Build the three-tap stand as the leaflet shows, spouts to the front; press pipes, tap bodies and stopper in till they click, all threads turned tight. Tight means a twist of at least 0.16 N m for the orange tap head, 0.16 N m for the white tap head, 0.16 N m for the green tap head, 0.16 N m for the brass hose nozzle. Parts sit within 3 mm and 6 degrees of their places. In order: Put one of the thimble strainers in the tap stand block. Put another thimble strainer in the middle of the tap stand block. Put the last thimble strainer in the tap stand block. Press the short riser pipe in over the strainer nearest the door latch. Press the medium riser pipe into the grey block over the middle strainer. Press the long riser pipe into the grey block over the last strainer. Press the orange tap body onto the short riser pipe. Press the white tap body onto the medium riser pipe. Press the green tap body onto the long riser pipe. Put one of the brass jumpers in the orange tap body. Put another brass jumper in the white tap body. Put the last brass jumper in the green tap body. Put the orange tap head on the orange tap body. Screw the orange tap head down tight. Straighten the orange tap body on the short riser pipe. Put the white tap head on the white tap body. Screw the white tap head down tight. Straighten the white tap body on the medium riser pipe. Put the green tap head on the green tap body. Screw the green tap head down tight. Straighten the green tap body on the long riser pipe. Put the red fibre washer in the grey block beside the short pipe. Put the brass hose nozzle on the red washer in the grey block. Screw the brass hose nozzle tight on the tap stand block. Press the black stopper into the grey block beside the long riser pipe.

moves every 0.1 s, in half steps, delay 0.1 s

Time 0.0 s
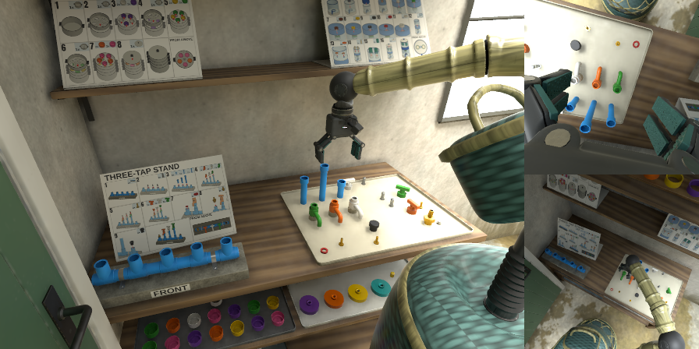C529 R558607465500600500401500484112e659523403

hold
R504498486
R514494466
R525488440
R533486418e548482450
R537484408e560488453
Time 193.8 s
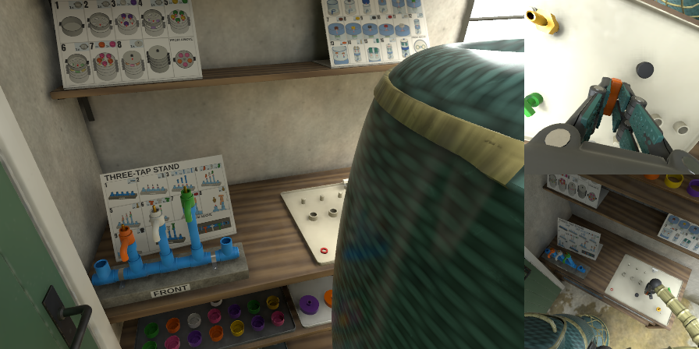C529 R603648473500600500403500475014e700534431

R400472469500502500500e432480551
R398470471e430480549
R398470469498502500500e430482547
R398470469e422482547
R398470469500502502500e420480543
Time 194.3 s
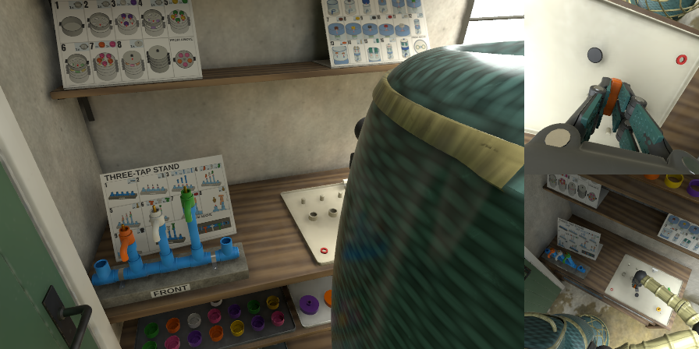C529 R579640466500600500403500477014e684530442

R398470469500502502500e420480539
R400470471e416482537
R398470473500502500500e412482535
R398472473500504500500e406486533
R396472475e408486529
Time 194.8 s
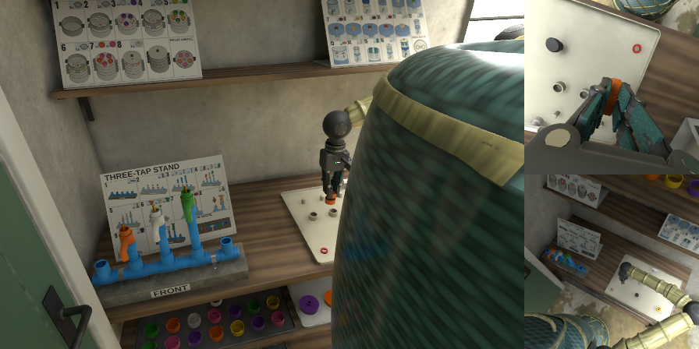C529 R548632457500600500402500479014e655524455

R398472477500502502500e408484523
R402472479500502502500e410484517
R408472481e416486513
R428478485e432492509
R452486490500502500500e454496506
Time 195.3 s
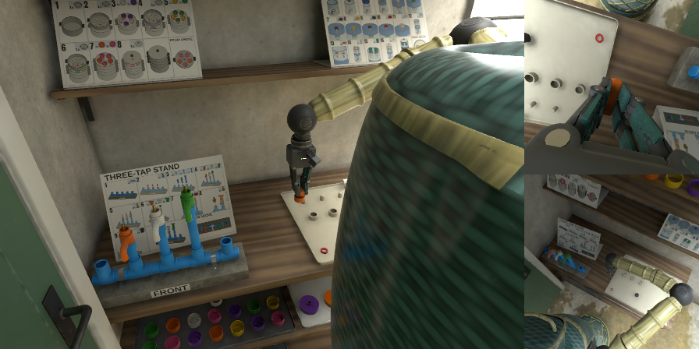C529 R524625452500600500402500481014e635520459

R476494496e480500504
hold
hold
hold
hold
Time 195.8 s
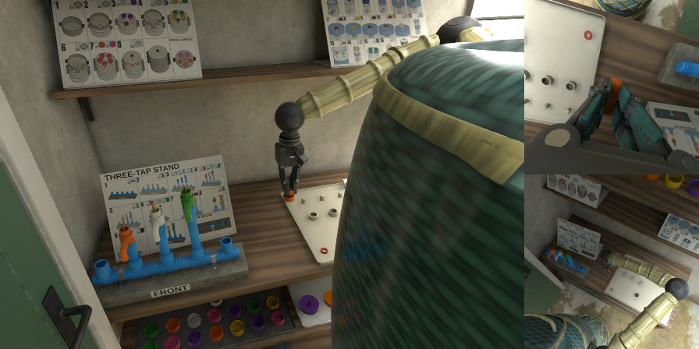C529 R517623450500600500402500482014e629520460

hold
R502498500
R506498502 B500500503
R510500502500502500500 B500500508
R510500502 B500500512
R512500504500502500500 B500500515
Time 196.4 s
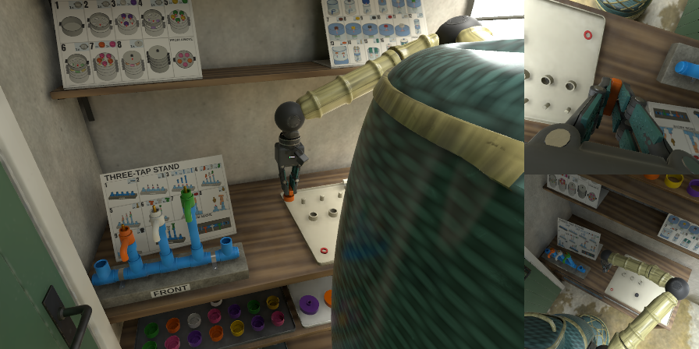C529 R517623450500600500402500481014e628520460

R518500506500504500500 B500500518
R524500508500506500500 B500500520
R530498510500506500500e534504496 B500500521
R534498510500506500500 B500500521
R536500512500508500500 B500500520
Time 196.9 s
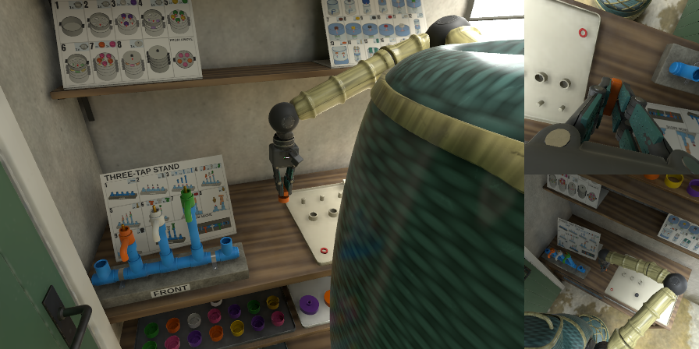C529 R513623449500600500402500478014e624519464

R538500512500508500500 B500500519
R536500512500506500500e540502496 B500500517
R534498510500506500500e536504496 B500500514
R530500510500506498500e530500496 B500500511
R526500508500506498500e524498496 B500500507
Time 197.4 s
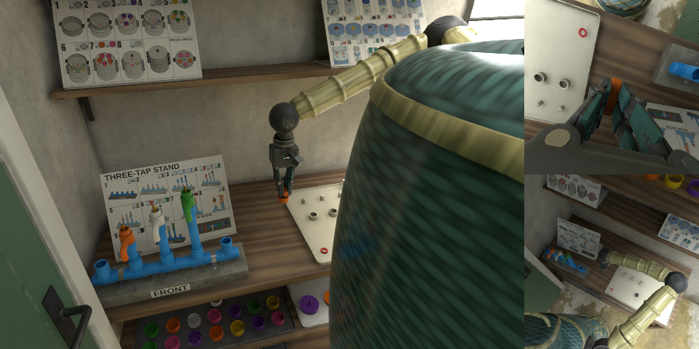C529 R513623449500600500402500479014e623519466

R520498506500504500500e524502498
R518498504500504500500
R514500504
R508500502
R504500500
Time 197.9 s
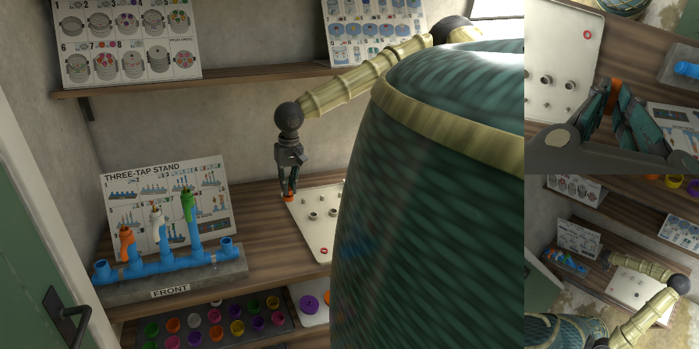C529 R517623450500600500402500481014e627519467

hold
hold
hold
R478494498
R452488498
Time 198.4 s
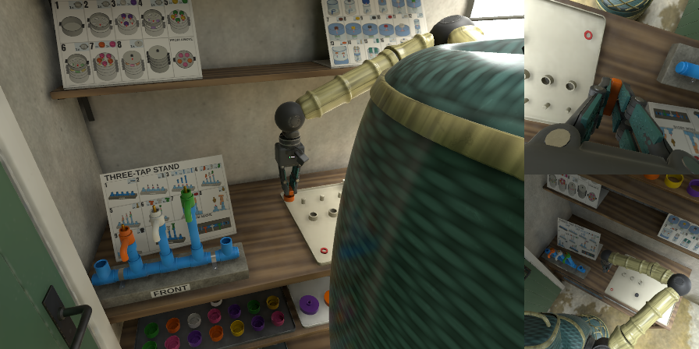C529 R517623450500600500402500481014e628519466

R426480495500502500500e430494505
R408476495e418498505
R402476493500502500500e408494501
R400474493e408492497
R400472491502502502500e408492493
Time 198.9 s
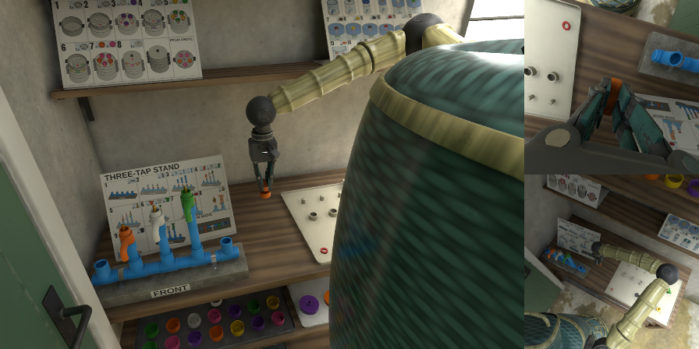C529 R495618449501600499402501482014e608517467

R398472487502504502500e410494491
R400474483e408496487
R400474481500502502500e410494483
R402474477e412498481
R404474471500502500500e412498477
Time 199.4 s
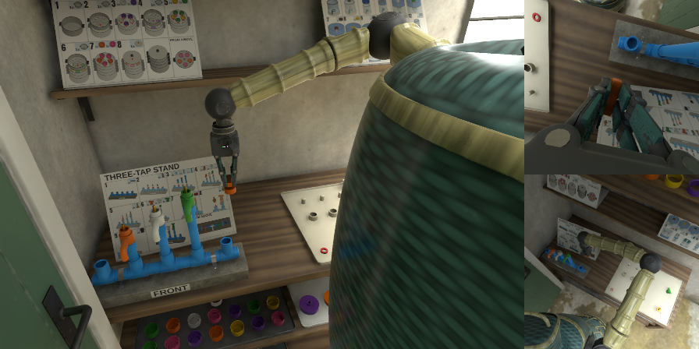C529 R465610444500600500401500485014e578516463

R404474465e412496473
R406474461502502502500e414496469
R408474457502504502500e418498467
R412474453e418496463
R412474449500502502500e416496459
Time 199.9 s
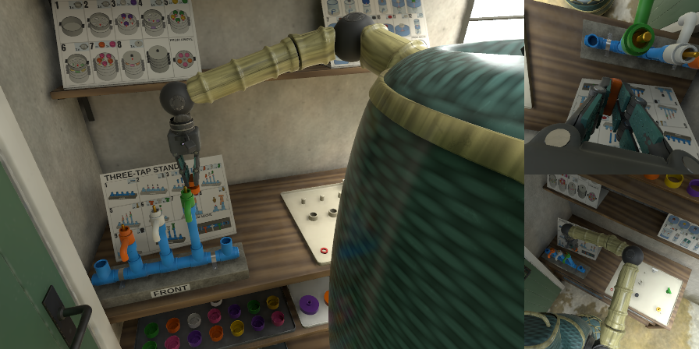C529 R442603434501600500401501487014e559515456

R415476445500502502500e420498457
R415480443e420502453
R415484443500502500500e418506449
R417496439500504500500e419510445
R419508439e423516445
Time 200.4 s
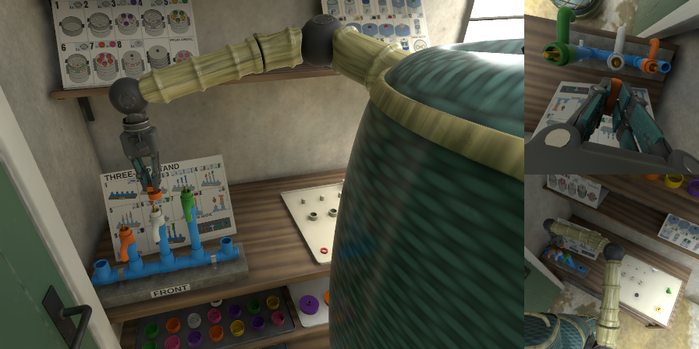C529 R418598419501600499401501489014e536516444

R427522439e428524447
R437530445502502502500e436528451
R456534462
R474530478
R490518492
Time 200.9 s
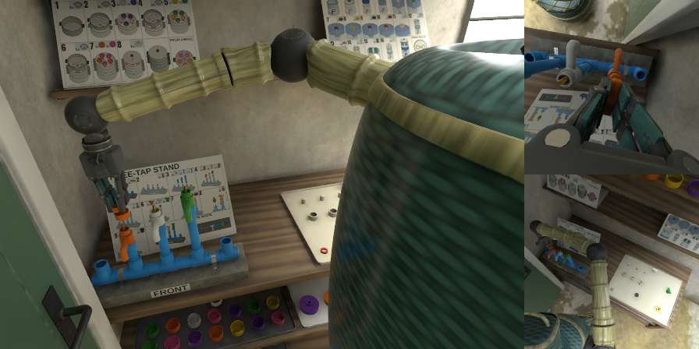C529 R401605405501600500400501491014e518522430

hold
hold
hold
R500512500498500500500
R500526500
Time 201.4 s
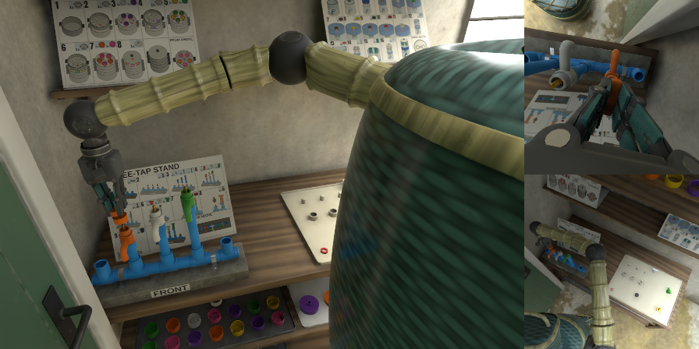C529 R401606405500600500400500491014e516523429

R500530500
R500528500e498522504
R500526500
R502522500
R500512500
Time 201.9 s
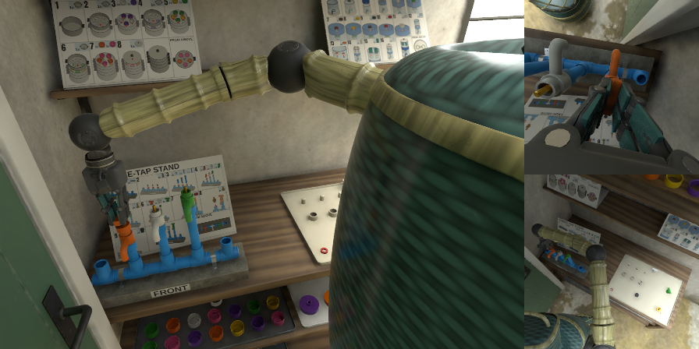C529 R401615405500600499400500491014e516528429

hold
hold
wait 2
R500510500
R500516500500506500500
R500518500500534500500
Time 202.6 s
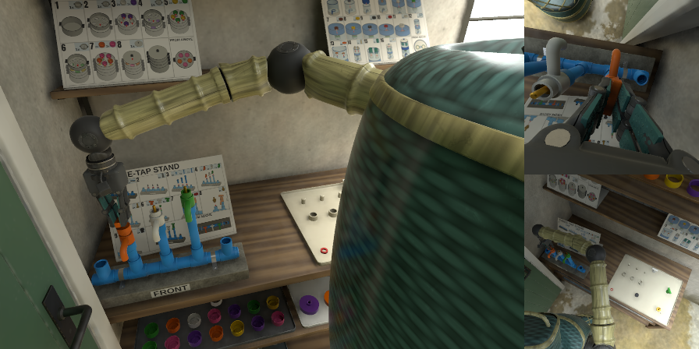C529 R401615405500600500400500491014e515528429

R500518500500566500500e496496496
R500518500500580500500e498494496
R500518500500584500500e496492494
R500516500500584500500e494490492
R500516500500578500500e494490492
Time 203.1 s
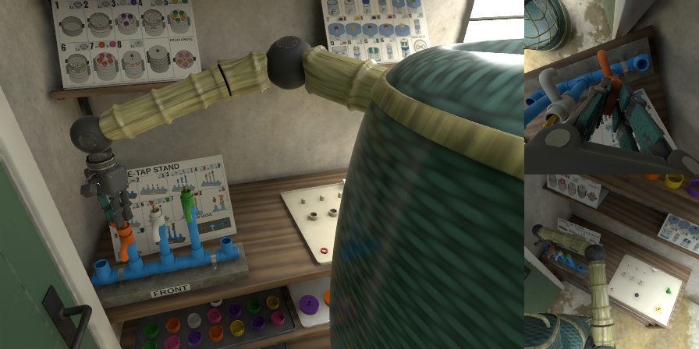C529 R401615405500600500415500553014e515524427

R500510500500550500500
R500504500500518500518
hold
hold
hold
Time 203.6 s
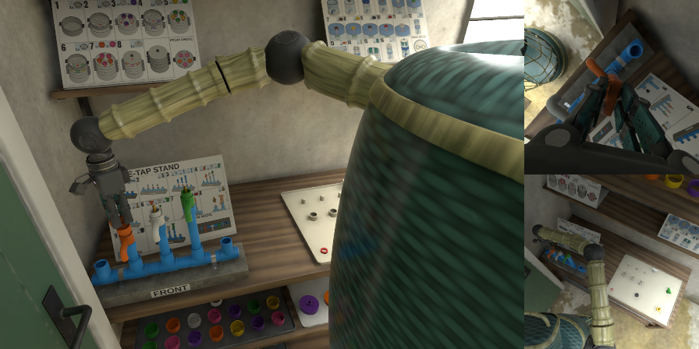C529 R401616405500600500434500575032e514523427

hold
hold
hold
R500476500500488500508
R500456498500472500500e506494506
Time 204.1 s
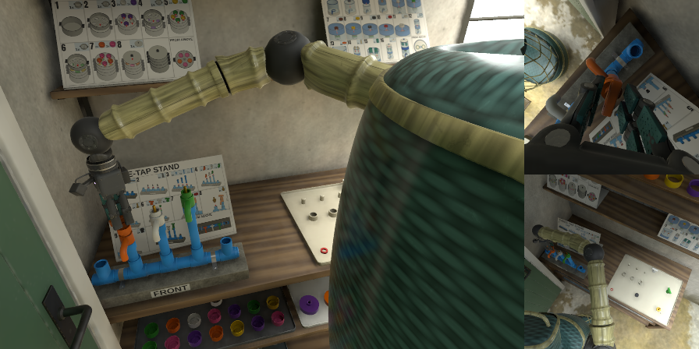C529 R401614405500600500431500573032e515522427

R500466498500440500500e512544526
R500490500500412500500e510584534
R500502506500400498500e508568522
R500502502500398500500e502536510
R500500496500400500500
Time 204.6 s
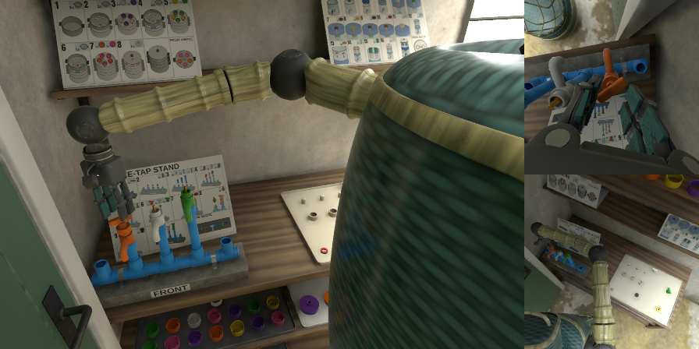C529 R400609405500600500401500514040e517533432

R502500498500402500500e498514502
R500500502500400500500e502518504
R500502502500400500500
R500502500500400500500e500514502
R500498498500400500500
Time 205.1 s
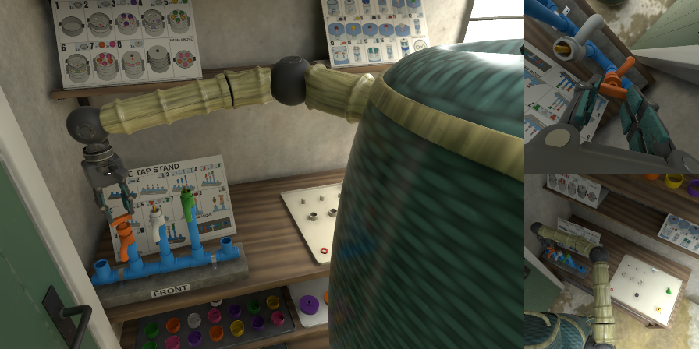C529 R401610405500600500431500428040e517536433

R500500500500400500500e502512502
R500500500500400500500e502512502
R502500500500402500500e504512504
R502500500500402500500
R500502498500400500500e500508500
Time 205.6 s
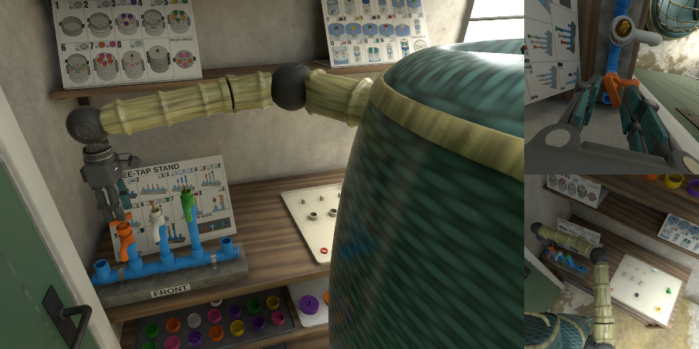C529 R401610405500600500527500404040e517540433

R498516498500420502500
R500536500500448500500e500530502
R500532502500474500500e502522502
R500516500e498510500
hold
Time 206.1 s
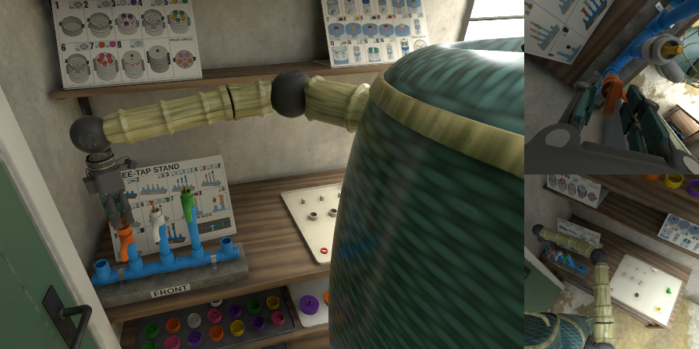C529 R400615405500600500566500425040e517545434

R502498498500500500460
hold
hold
hold
hold
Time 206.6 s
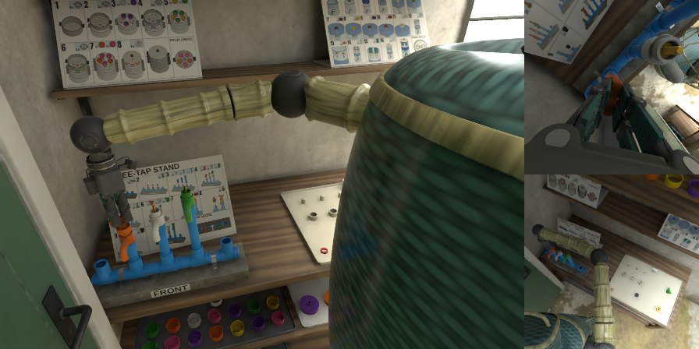C529 R401615405500600500566500425014e517545434

hold
R500502500
R500506500
R500514500502502500500
R500516500500532500500
R498516500500574500500e502502500
R498516500500596500500e500504500
R500516500500604500500e502504502
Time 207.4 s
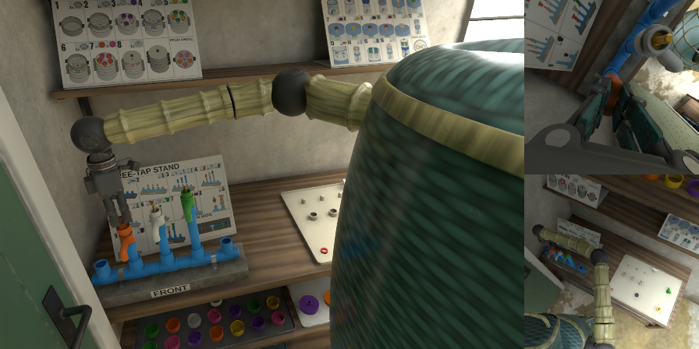C529 R401615405500600500535500406014e517544433

R500516500500606500500
R498516500500604498500e498496496
R498516500500604498500e500504498
R500516502500606500500e502502502
R500516502500606500500e500498500
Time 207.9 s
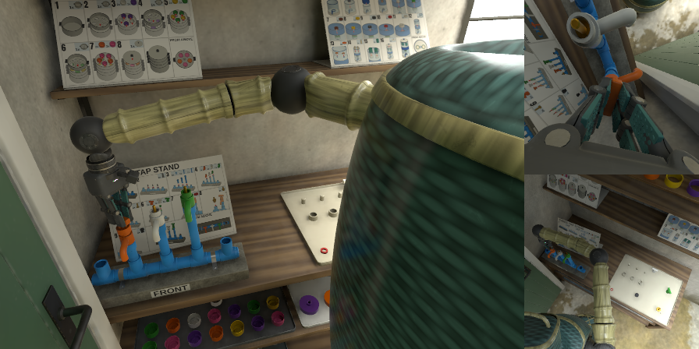C529 R401615405500600500442500418014e517542433

R500514502500604498500e496494496
R498514500500604498500e498496496
R500514500500606498500e496494496
R500514502500606498500e496496496
R500514502500606498500e498494496
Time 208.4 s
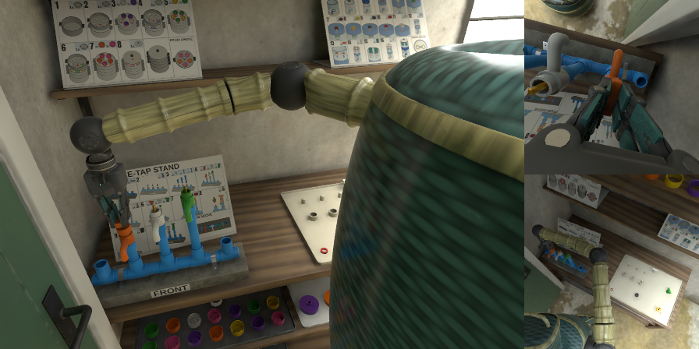C529 R401615405500600500400500493014e517539432

R500514500500604500500e498496498
R500514500500604500500e498496498
R500510502498574498500
R500504500498532498518
R500502500
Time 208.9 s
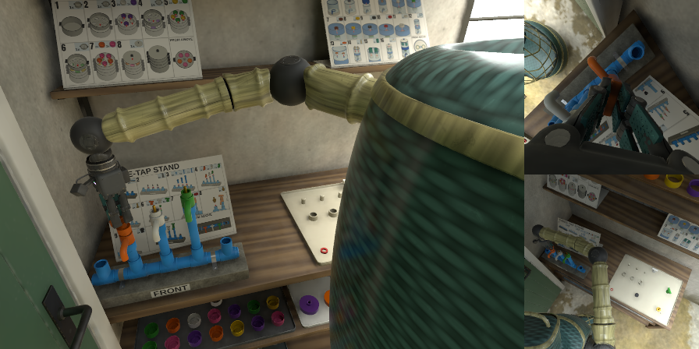C529 R401615405500600500433500575015e516536432

hold
hold
hold
hold
hold
hold
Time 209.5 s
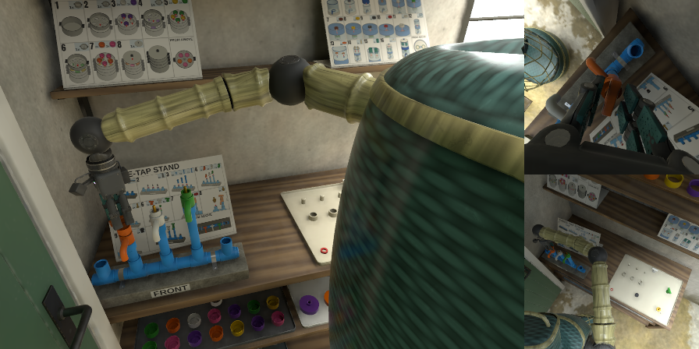C529 R400616405500600500434501575032e516536432

R502500498
hold
hold
R500478500500488500508
R500458500502472502500e506486504
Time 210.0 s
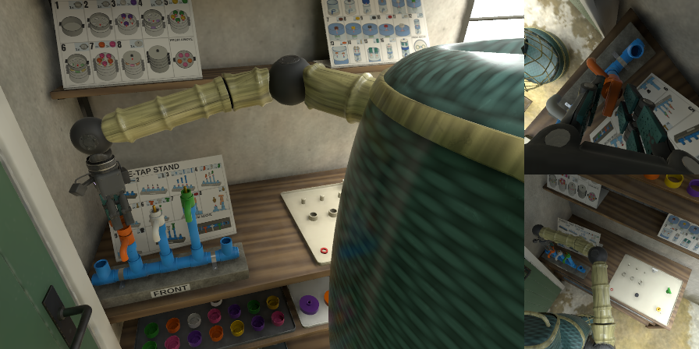C529 R401615405500600500433501575032e516536432

R500466500502442502500e508506508
R502488500500416500500e502520506
R500500502500404498500e504520504
R498502502500400500500
R500500500500400500500e500512502
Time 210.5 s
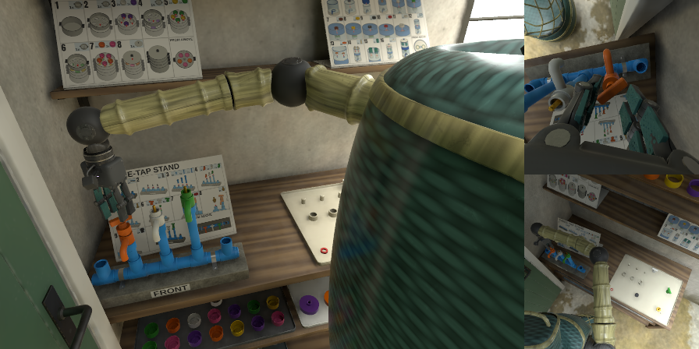C529 R401610405500600500400500506040e517538433

R502498498500400500500
R500500498500400500500e502512502
R500502500500400500500
R500502500500400500500e502510502
R500498500500400500500e502514502
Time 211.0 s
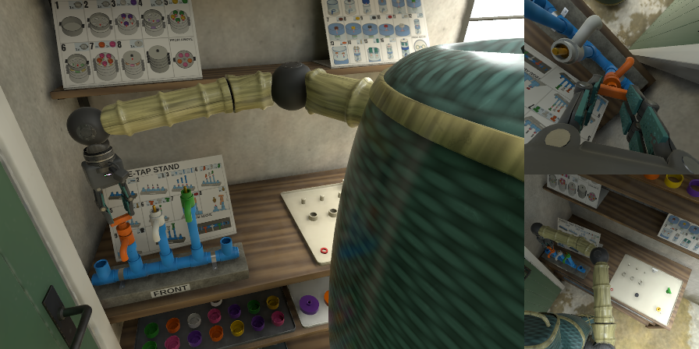C529 R401610405500600500430500429040e518540433

R500500500500400500500
R500500500500402500500e500506500
R500500498500402500500e498512500
R500500498500400500500
R500500500500400500500e500508500
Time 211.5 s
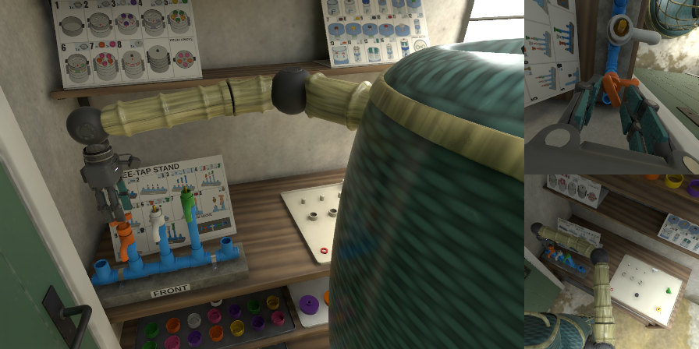C529 R401610405500600500526500403040e517542434

R500514500500418500500
R502536500500446500500
R500534500500472500500
R500518500500490500500
hold
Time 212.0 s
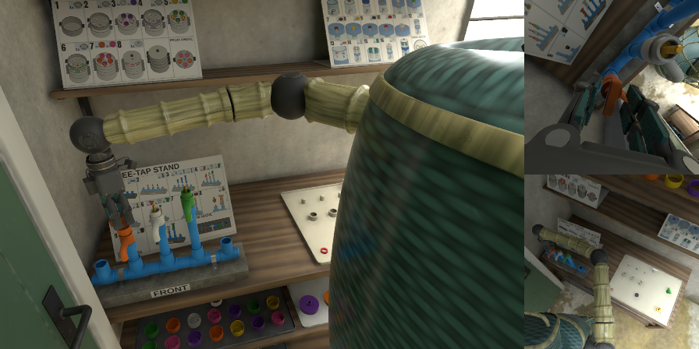C529 R401616405501600500566499425040e517546433

R502498500500500502460
R500498500e500506502
Re498510500
hold
hold
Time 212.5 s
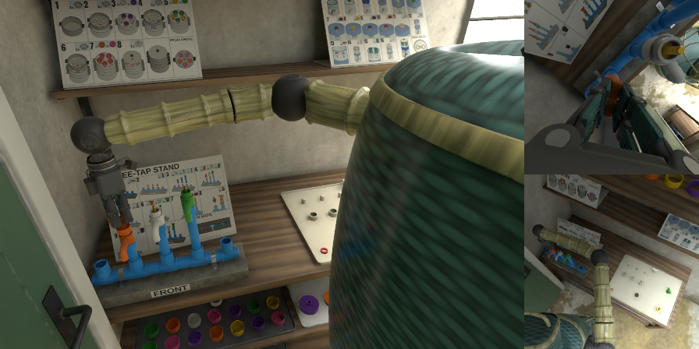C529 R401616405500600500566500425014e517547434

hold
R500502500
R500506500
R500512500
R500516500500528500500
R500516500500570498500e498502498
R500516500500596498500e496506498
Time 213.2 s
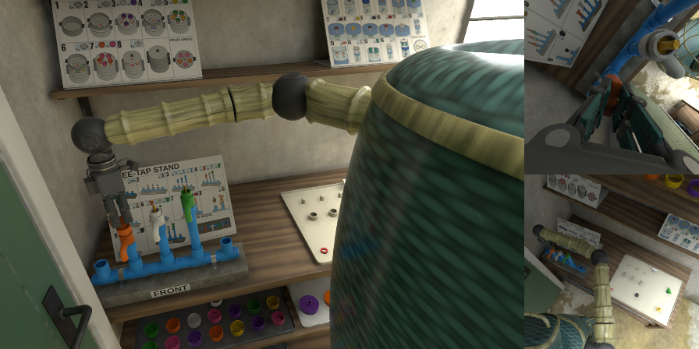C529 R401616405500600500546500411014e517546434

R500516500500604498500e502502500
R500516500500604498500e498502498
R500516500500604498500e498502498
R500516500500606498500e498500498
R500516500500606498500e498502498
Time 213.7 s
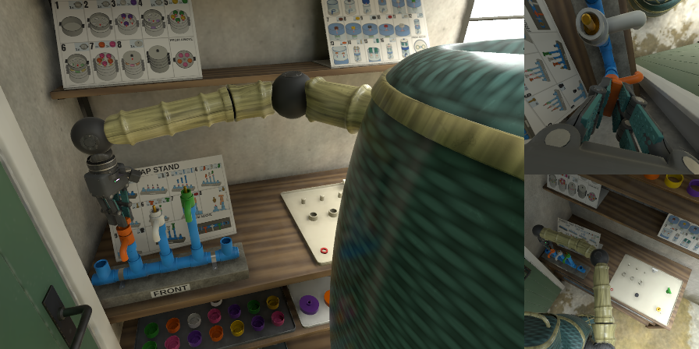C529 R401616405499600500461500408014e517545434

R500514502500604498500e498502498
R500514502500604498500e498502498
R500514502500606498500e500496498
R500514500500606500500e502496500
R500514502498606500500e498500500
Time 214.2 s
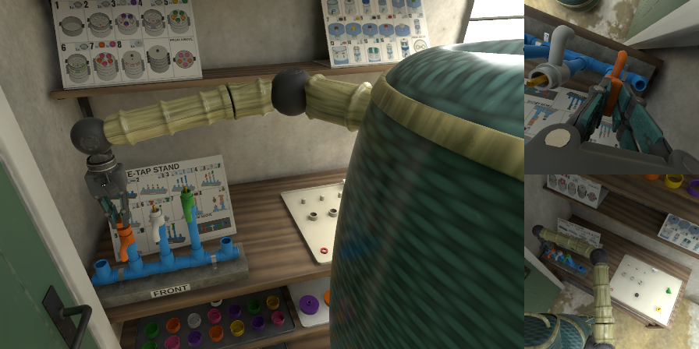C529 R401616405499600500400499491014e517543433

R500514502498604498500e498498498
R500514500498604498500e500494498
R500514500500604500500e502496500
R500510500500578500500
R500504502498536500518
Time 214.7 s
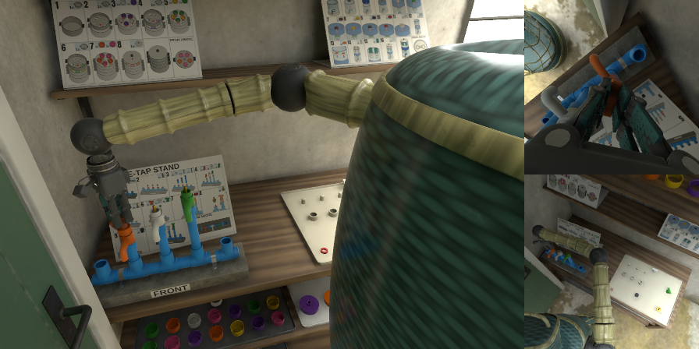C529 R401616405500600501431499572014e517540433

R500502502498510500500
hold
hold
hold
hold
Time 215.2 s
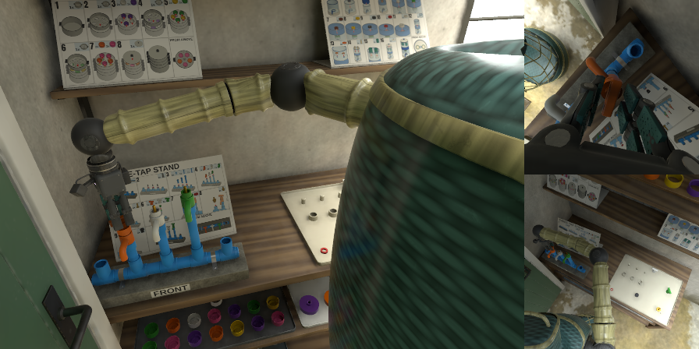C529 R401616405500600500434500575032e517540433

hold
hold
hold
hold
hold
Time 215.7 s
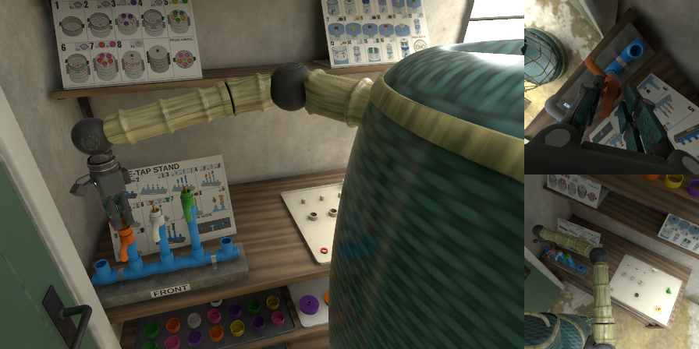C529 R401616405500600500434500575032e517540433

R500476498500488500508e500492500
R500456498500472500500e500484500
R500466500500442500500e500490500
R502490500500414500500e502504502
R500500500500404500500e500514502
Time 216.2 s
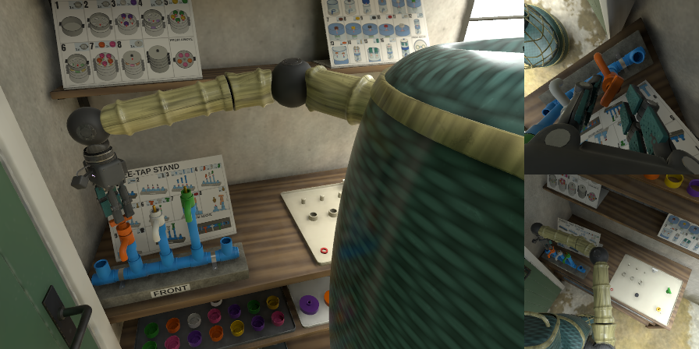C529 R401610405500600500409500542040e518538433

R500500500500402500500
R500500498500400500500e500506500
R500500498502400500500e500510500
R500500500500400500500e502516502
R500500502500400500500
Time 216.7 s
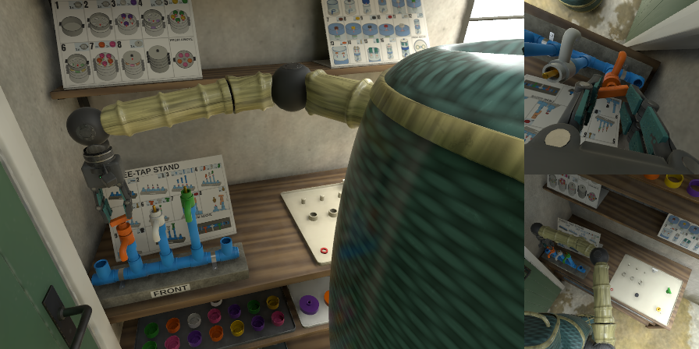C529 R401610405500600500413500451040e518541434

R500500500500400500500e500504500
R500500498500400500500e500508500
R500500498500400500500e498510500
R500500500500400500500e498510500
R500500500500400500500
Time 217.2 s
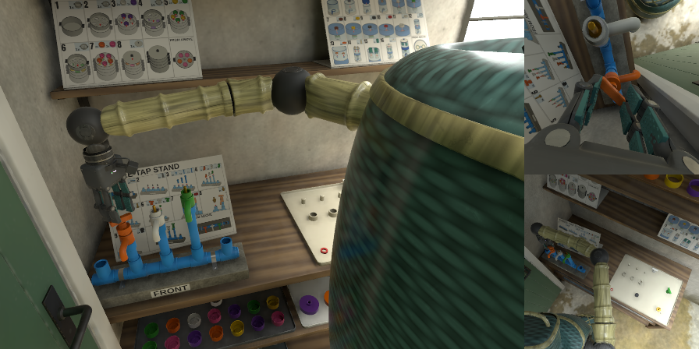C529 R401610405500600500479500402040e518543434

R500500500500402500500e502504500
R500498500500402502500e500510502
R504502498500418500500
R506506496500446500500
R504508494500472500500e502506502
